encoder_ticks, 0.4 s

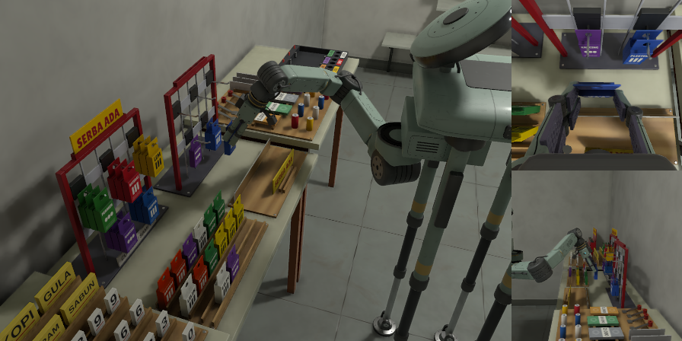R joints 65 100 -60 117 -94 97 -121, 722 -51 952, 50 -5 -86, -12 -99 0, 50. Torso joints 526. Base. Camera 369 1159 1729, 18 -79 -59, -97 -23 0
2787,3183,1363,3381,980,3147,675,50,526,0,0,2048

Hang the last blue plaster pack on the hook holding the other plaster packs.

2868,3128,1333,3321,940,3102,521,48,526,0,0,2048
